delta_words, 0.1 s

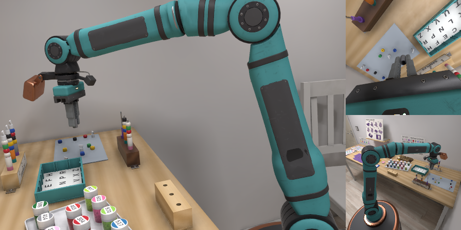R -328 242 914, 0 100 0, -17 0 -99, 15. Base. Camera 379, -1 25 97, 100 6 0

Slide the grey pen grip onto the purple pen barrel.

R right 48 up 24 away 28 ccw 12 close 5 B500500500
